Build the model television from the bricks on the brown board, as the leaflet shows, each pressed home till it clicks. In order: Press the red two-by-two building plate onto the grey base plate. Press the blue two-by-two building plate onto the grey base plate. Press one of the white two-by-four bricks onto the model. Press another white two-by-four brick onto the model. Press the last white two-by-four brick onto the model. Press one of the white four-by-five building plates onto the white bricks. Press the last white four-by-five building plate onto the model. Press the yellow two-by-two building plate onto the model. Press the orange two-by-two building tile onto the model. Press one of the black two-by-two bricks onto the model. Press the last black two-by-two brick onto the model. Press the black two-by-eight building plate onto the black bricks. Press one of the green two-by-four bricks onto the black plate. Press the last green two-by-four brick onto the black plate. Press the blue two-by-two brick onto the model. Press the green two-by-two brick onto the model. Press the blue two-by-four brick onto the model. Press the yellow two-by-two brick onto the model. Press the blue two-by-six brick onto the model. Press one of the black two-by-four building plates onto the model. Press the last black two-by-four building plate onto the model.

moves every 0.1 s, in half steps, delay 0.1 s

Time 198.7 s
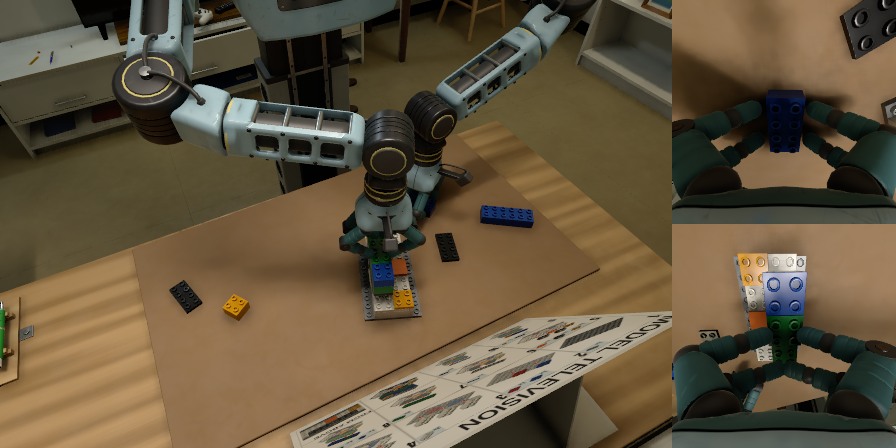C549 R513646361497600499400497494020t519483608i519519608m481506605r481494605e440580375 L535667404500600500450500413039t519527612i519472612m481472612r481527612e593584445

R497528501
R497532501
R497534503
R498500499502500501500
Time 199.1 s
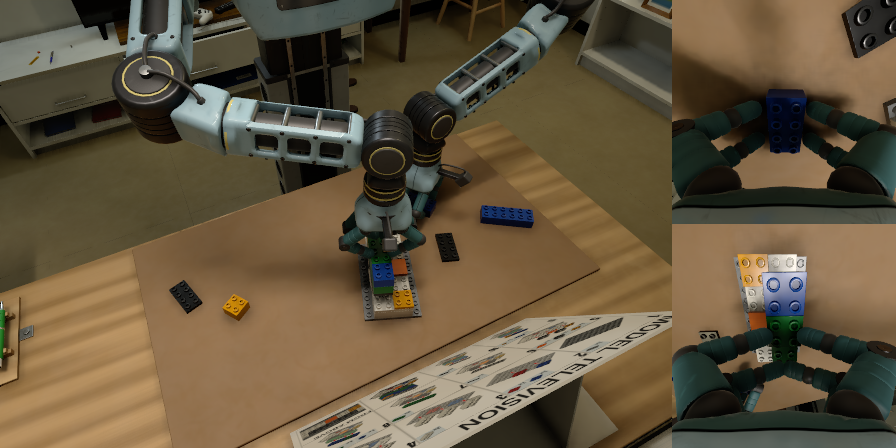C549 R513646361498600498400498494020t519483607i519519607m481506605r481494605e440580375 L535668405500600500450500413039t519527612i519472612m481472612r481527612e593584445

hold
R498500499504500502500
hold
hold
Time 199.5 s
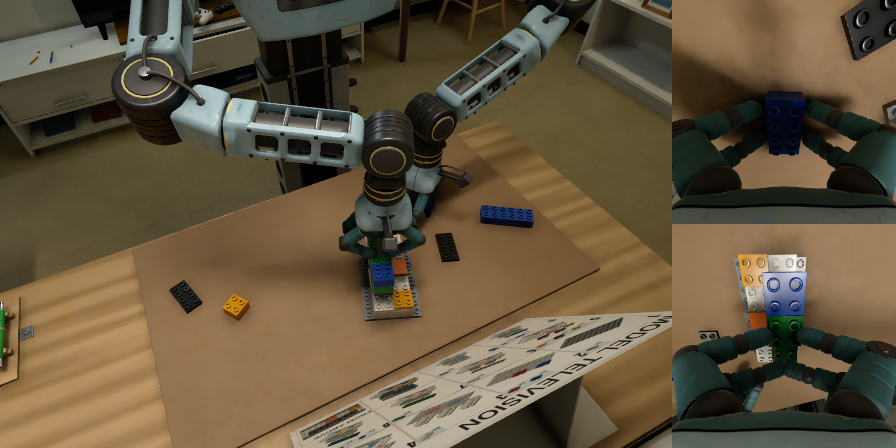C549 R513646361497600499400497494020t519483607i519519608m481506605r481494605e440580375 L535668404500600500450500413039t519527612i519472612m481472612r481527612e593584445

hold
R497502501504500502500t500506497i500490495m500498498r500502498 Lt500494497i500506497m500506497r500494497
Rt500501500i500498499m500499500r500501500 Lt500491497i500509497m500509497r500491497
R497500501t500498500i500502500m500502500r500498500 Lt500491498i500509498m500509498r500491498
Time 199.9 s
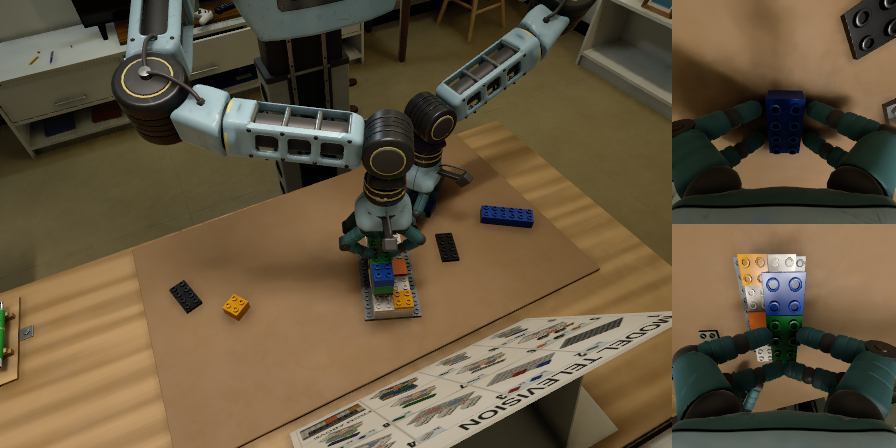C549 R513646361497600499400497494020t519482608i519519608m481506605r481494605e440579375 L535668404500600500450500413037t519526611i519473612m481473612r481527611e593584445

R497498501t500496500i500504500m500504500r500496500 Lt500498499i500501499m500501499r500499499
R497492501t500493501i500506501m500509500r500491500 L497500501t500494496i500508495m500507495r500493495
R495480502t500492503i500506502m500515503r500485503 Lt500488490i500517486m500517487r500484487
R483466499498504499500t500496502i500503501m500514504 L499490502t500484487i500523481m500522482r500478482
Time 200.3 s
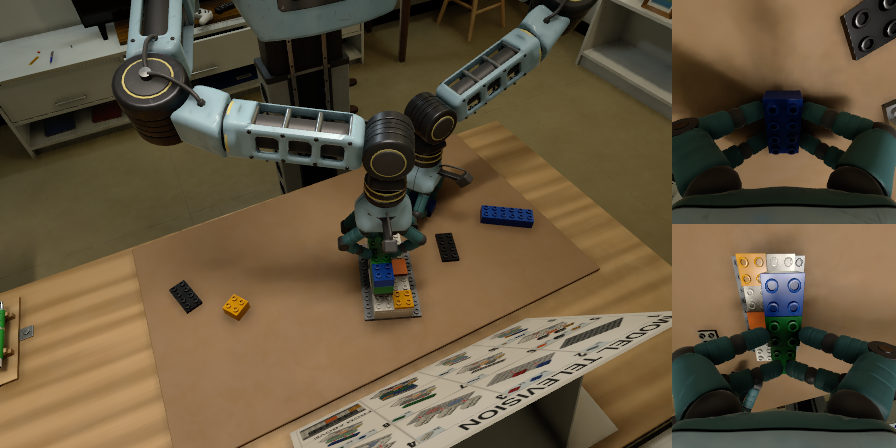C549 R513646361496600501400497494026t519479608i519522609m481510605r481490605e440579375 L535668404500600500450500413028t519521609i519477610m481478610r481522610e593584445

R462458497498510499500r500490503 L499476502500502500500t500485489r500480484
R427472488498520499500m500506502r500494502 L497452497500506500500t500486490i500522483m500521484r500481486
R392494482501530498500 L492438492500508500500t500487491
R367520475501538498500 L492446492
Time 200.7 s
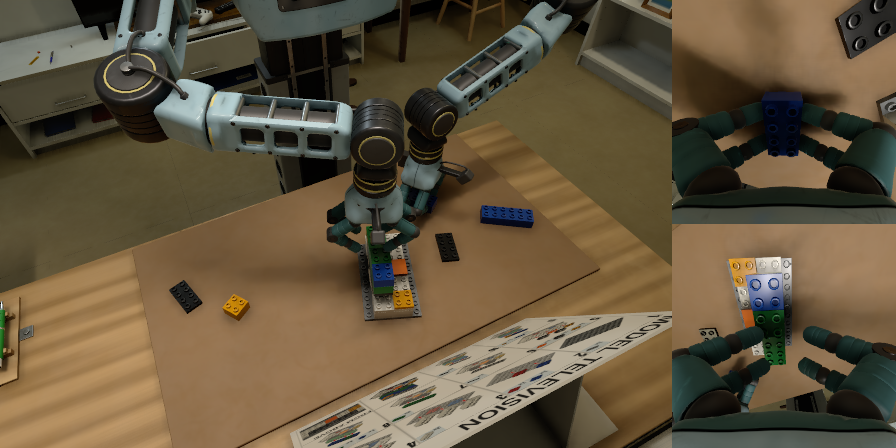C549 R508640360497600500400497499034t519475610i519524610m481523609r481477608e434577374 L535665404500600500449500414025t519519607i519478609m481479608r481520607e594582445

R351536472501542498500 L491464492500508500500
R344544474498544499500 L479456469500526500500
R344548474498546499500 L459438439500552500500
R347548475500544500500 L440430406500576500500
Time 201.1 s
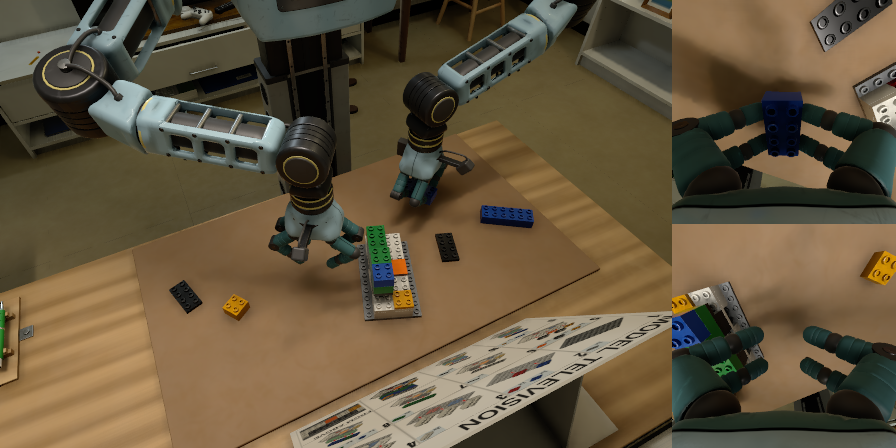C549 R482646356499600500403499524033t519475610i519524610m481524609r481476609e408577380 L533655400500600500441500419025t519519607i519478609m481479608r481520607e593578441

R356550475501542498500 L427436388500592500500
R379552478500536500500 L421448381500598500500
R405552483500528500500 L421460385500596500500
R440546492 L433478403497584501500
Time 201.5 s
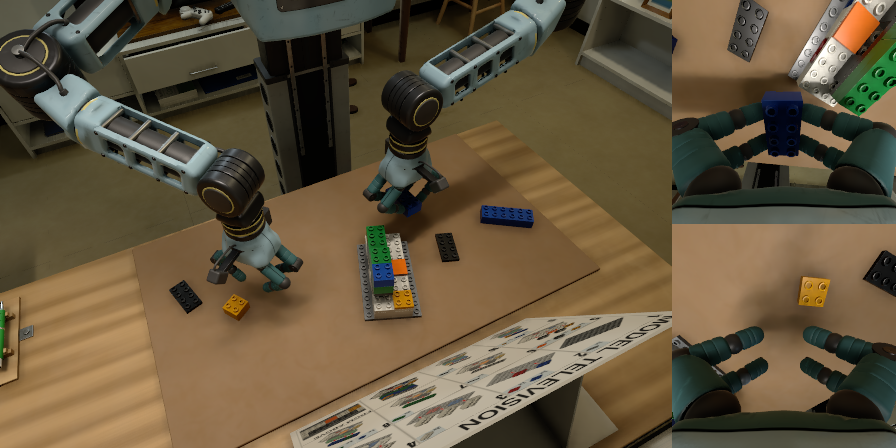C549 R459655352500600501411500546033t519475610i519524610m481524609r481476609e395575388 L521646383500600501409501458025t519519607i519478609m481479608r481520607e577573427

R468536497 L448496423497568501500
R488522502 L469510452497542501500
R497512503497502501500 L486518477497522501500
L496516494
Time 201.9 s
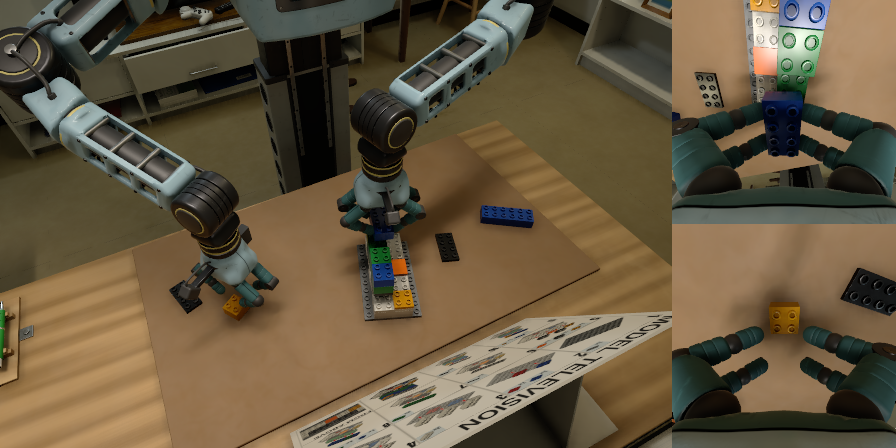C549 R454660351500600501413500550033t519475610i519524610m481524609r481476609e394576389 L513645371500600501400500490025t519519607i519478609m481479608r481520607e567573423

hold
R501498503500500500500
hold
hold
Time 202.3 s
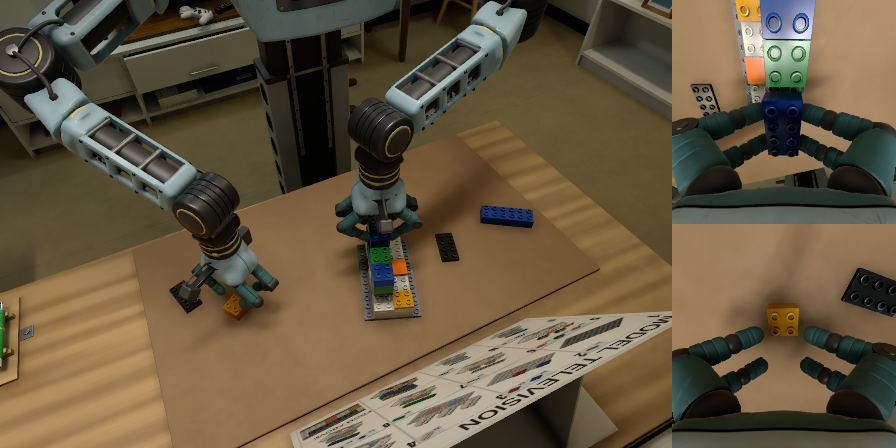C549 R453661351500600500414500551033t519475610i519524610m481524609r481476609e394576389 L512647370500600500400500494025t519519607i519478609m481479608r481520607e565574422

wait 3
R503498503 L503498503
R506498502 Li500522481r500482487
hold
hold
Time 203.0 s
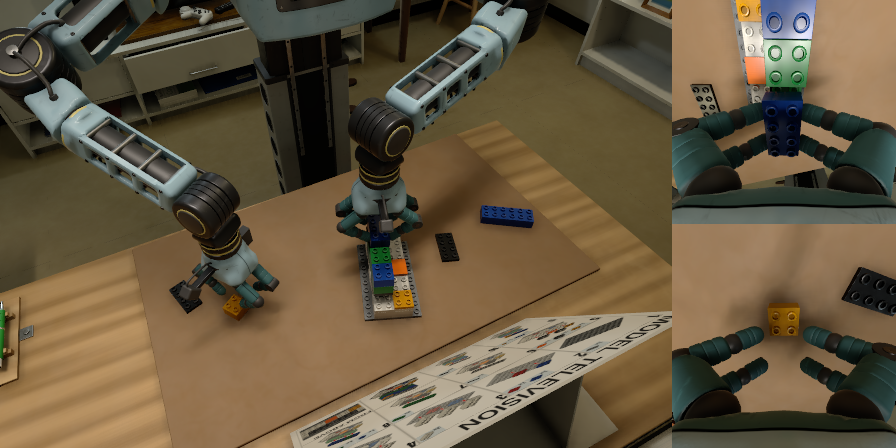C549 R454661351500600500414500551033t519475610i519524610m481524609r481476609e394576389 L512647370500600500400500494025t519519607i519478609m481479608r481520607e566574423

R501498503
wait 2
R501500503 L500500500
R501504503 L500502496500504496500
R501506503 L499502493499506493500
R499510502 L499504493
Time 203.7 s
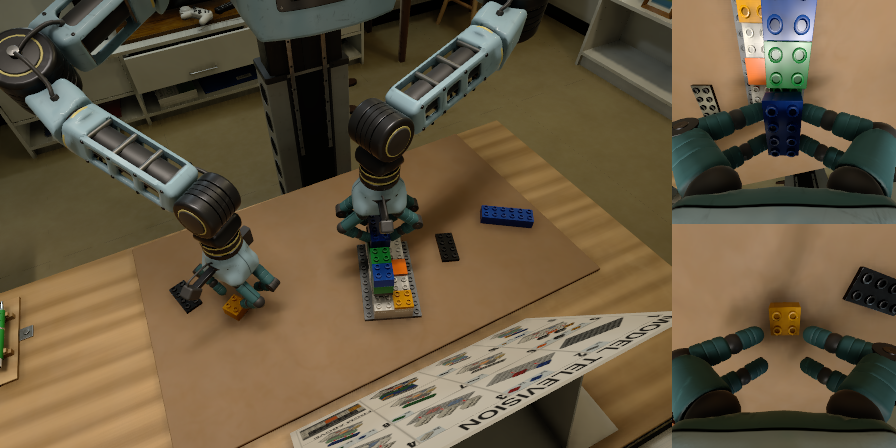C549 R454661351500600500414500551033t519475610i519524610m481524609r481476609e394576389 L512647370500600500400500494025t519519607i519478608m481479608r481520607e565574422

R499510502 L498504495
R499512502 L501504498
R501512503 L500504500
R498512504 L501506503
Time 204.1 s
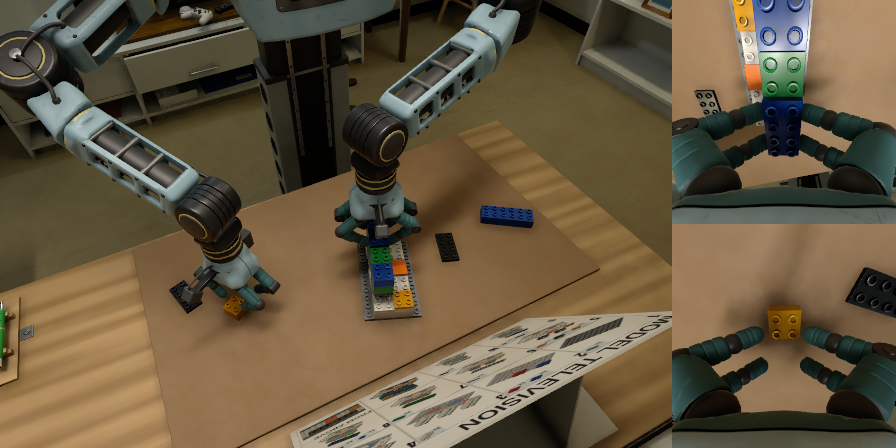C549 R454663351500600500414500551033t519475610i519524610m481524609r481476609e395577389 L512648368503600500400503496025t519519607i519478608m481479608r481520607e563574422

R499512502 L501508503
R499508502 L501510503
L501512503
L501514503
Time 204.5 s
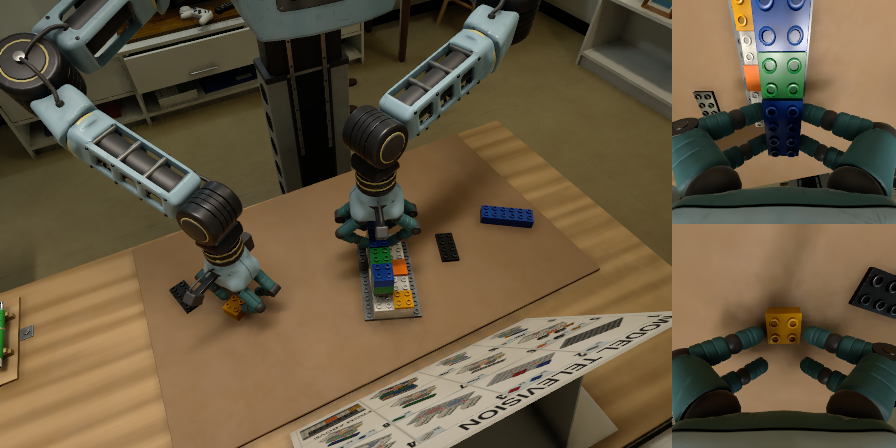C549 R454665351500600500414500551033t519475610i519524610m481524609r481476609e395578389 L512648368503600500400503496025t519519607i519479608m481479608r481520607e562574422

L501518503
L501522503
L501526503
L501524503
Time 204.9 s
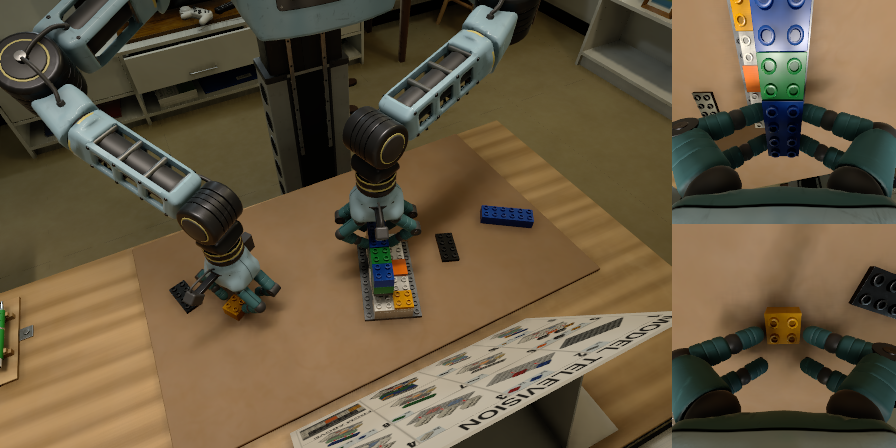C549 R454665351500600500414500551033t519475610i519524610m481524609r481476609e395578389 L512649368503600499400503497025t519519607i519479608m481479608r481520607e562575422

L501528503t500486490i500521484m500520485r500481486
L501532503
L501534503
L501538503
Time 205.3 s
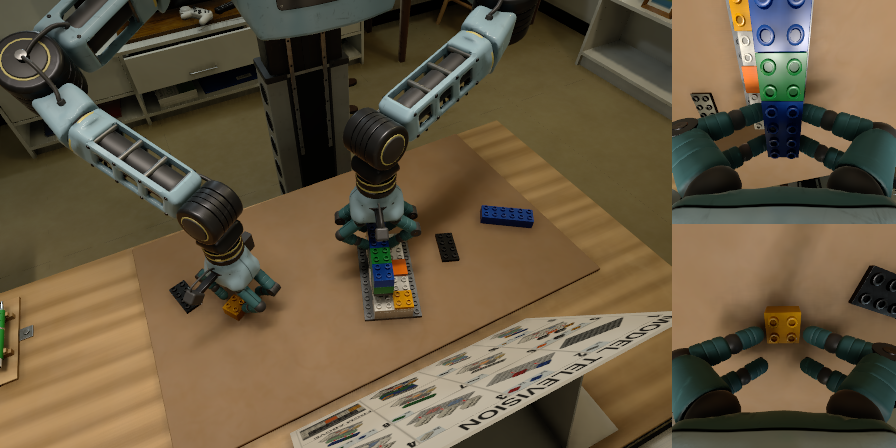C549 R454665351500600500414500551033t519475610i519524610m481524609r481476609e395578389 L512650368503600499400503496025t519519607i519478608m481479607r481520606e562575422

R501502498 L501502498500500500500
L502500501
hold
hold
